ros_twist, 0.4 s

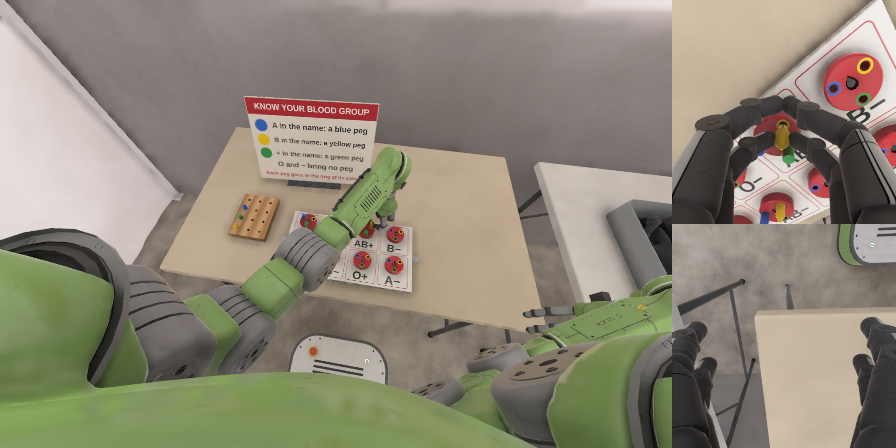R 270 -527 109, 0 0 -100, 1 100 0, 126, tips 18 -74 147, 18 74 147, -18 74 147, -18 -74 147. L 535 -56 66, 0 0 -100, -67 -74 0, 0, tips 18 5 146, 18 -8 146, -18 -14 147, -18 12 147. Base. Camera 97 10 766, 49 8 -87, 16 -99 0

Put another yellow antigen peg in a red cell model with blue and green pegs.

right_twist: {linear: {x: 0.000, y: 0.000, z: 0.000}, angular: {x: 0.00, y: 0.00, z: 0.00}}
right_gripper: {position: 0.126}
right_thumb: {thumb_x: 0.000, thumb_y: 0.000, thumb_z: 0.000}
right_index: {index_x: 0.000, index_y: 0.000, index_z: 0.000}
right_middle: {middle_x: 0.000, middle_y: 0.000, middle_z: 0.000}
right_ring: {ring_x: 0.000, ring_y: 0.000, ring_z: 0.000}
left_twist: {linear: {x: -0.002, y: 0.000, z: -0.029}, angular: {x: 0.00, y: 0.00, z: 0.00}}
left_gripper: {position: 0.000}
left_thumb: {thumb_x: 0.000, thumb_y: 0.000, thumb_z: 0.000}
left_index: {index_x: 0.000, index_y: 0.000, index_z: 0.000}
left_middle: {middle_x: 0.000, middle_y: 0.000, middle_z: 0.000}
left_ring: {ring_x: 0.000, ring_y: 0.000, ring_z: 0.000}
cmd_vel: {linear: {x: 0.000, y: 0.000}, angular: {z: 0.000}}
